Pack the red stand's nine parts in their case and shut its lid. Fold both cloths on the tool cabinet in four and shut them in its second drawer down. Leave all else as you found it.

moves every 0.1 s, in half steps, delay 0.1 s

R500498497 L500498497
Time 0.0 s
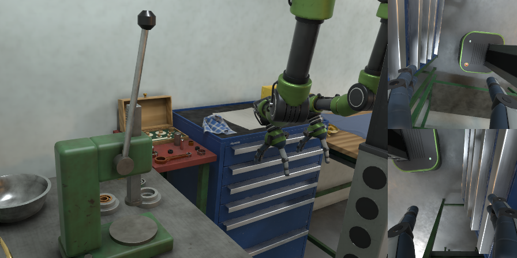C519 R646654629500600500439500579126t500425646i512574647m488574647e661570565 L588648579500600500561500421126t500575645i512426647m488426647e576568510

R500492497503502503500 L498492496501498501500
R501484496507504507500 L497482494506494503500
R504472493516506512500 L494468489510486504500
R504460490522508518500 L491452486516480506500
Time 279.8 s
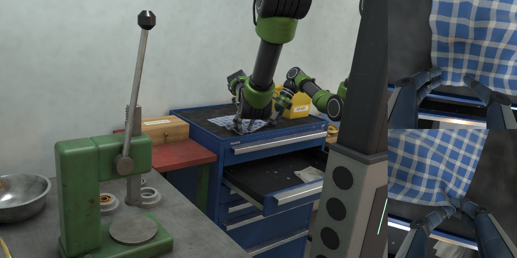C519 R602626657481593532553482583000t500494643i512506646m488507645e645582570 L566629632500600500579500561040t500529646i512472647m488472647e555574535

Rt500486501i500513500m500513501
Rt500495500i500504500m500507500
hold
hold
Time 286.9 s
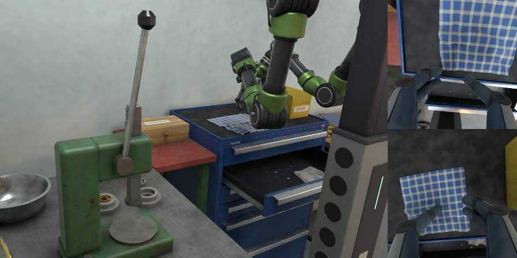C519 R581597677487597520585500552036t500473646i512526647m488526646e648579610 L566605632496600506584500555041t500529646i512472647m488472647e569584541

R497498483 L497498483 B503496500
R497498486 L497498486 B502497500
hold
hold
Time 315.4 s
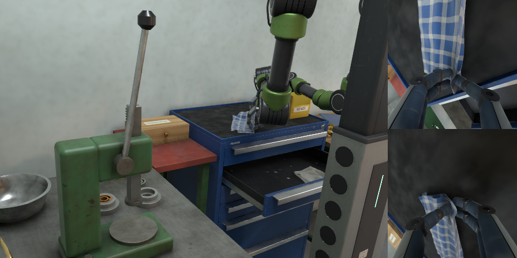C519 R585626686460592507590540483008t500487644i512512646m488511646e660584601 L575626635460591507590541483007t500513644i512489646m488488645e575583549

Rt500494500i500506500m500507500 Lt500506501i500493501m500493501
Rt500499500 Lm500498500
Rm500499500
Lt500499500
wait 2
R504494496t500491500i500508500m500509500 L507488495501500499500t500509500i500492500m500491500
R507488495t500488500i500512500m500512500 L514478494501500496500t500512500i500488500m500488500
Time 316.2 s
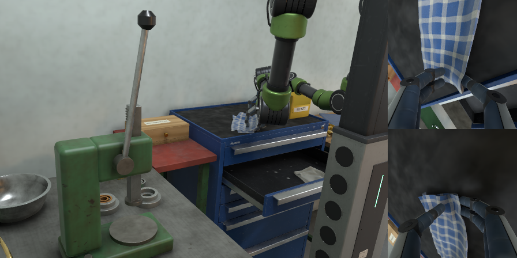C519 R585626686460592507590540483027t500478645i512521647m488521647e660584601 L575626635460591507590541483026t500522645i512478647m488479646e575583549

R511480494 L517466494504496493500
R515476492 L513458495507490490500
R517470494 L503452497511482488500
R517468494 L490450499515474487500
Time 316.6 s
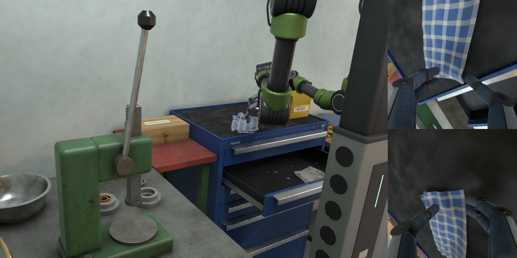C519 R587623686460592507590540483049t500466645i512533647m488532647e661584600 L578621635464593508592537486049t500534645i512467647m488467647e575583549

R514466497501498499500 L482450502518470487500
R513464498504496496500 L477452504519468485500
R510462498504496493500 L477454504519466485500
R510460498504496493500 L477456504519466485500
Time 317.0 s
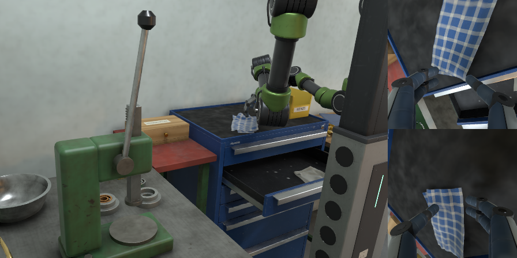C519 R589618685461592508591539484050t500466645i512533647m488533647e661584599 L575613636469594512595530505050t500534645i512467647m488467647e574583547

R508460500504494493500 L479462505518466487500
R508460500504494493500 L480466506518466487500
R510462501505494491500 L481472509515466487500
R507462501505494491500 L479476514509464487500
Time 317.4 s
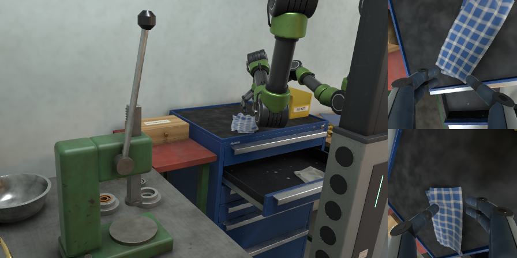C519 R591612686465593509593536488050t500466645i512533647m488533647e661584601 L572607637474595516594521525050t500534645i512467647m488467647e573584545

R507462501505494491500 L478480518508464486500
R507462501504494493500 L480482522505462486500
R507462501504492496500 L480486522505462486500
R507462501507490498500 L482488522505462486500
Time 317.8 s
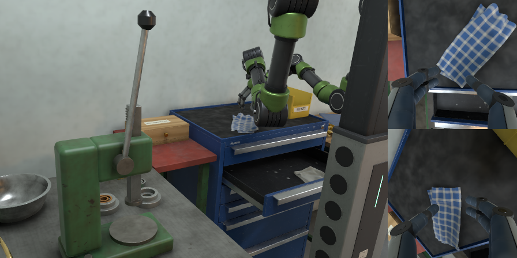C519 R592606686469594510594532492050t500466645i512533647m488533647e660583603 L569604640479597514588513545050t500534645i512467647m488467647e572584545

R507462501508486500500 L481490521504462484500
R508462500509484503500 L482490519504462484500
R507462501509484503500 L481492521504464484500
R507464501509484503500 L482492522505464486500
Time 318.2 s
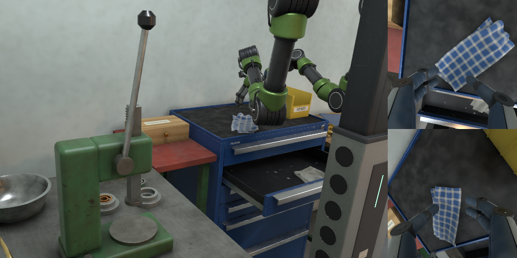C519 R593600687468594512595532500050t500466645i512533647m488533647e659583605 L566603644485598512578504563050t500534645i512467647m488467647e571583548

R507464501509484503500 L481492521505462486500
R507464501509484503500 L482492519505464486500
R506468500509486503500 L485492516504468487500
R506474500506490503500 L489494512504474490500
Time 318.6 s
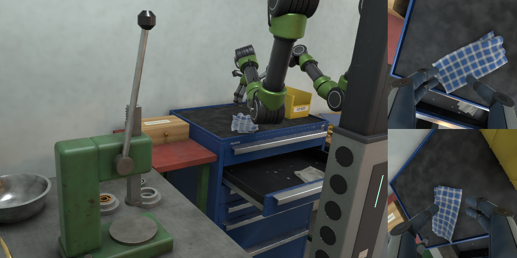C519 R594595687465593514594533510050t500466645i512533647m488533647e659582607 L563602648490599512564497577050t500534645i512467647m488467647e570583549

R504484498504494501500 L493496507
L497496503503492497500
hold
hold
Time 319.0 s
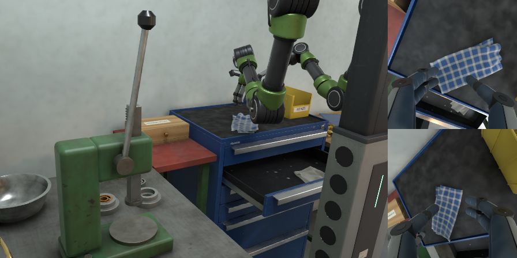C519 R595593688464592515593534514050t500466645i512533647m488533647e659582608 L562601649493599512556494582050t500534645i512467647m488467647e569583550

hold
hold
hold
hold
R498498496
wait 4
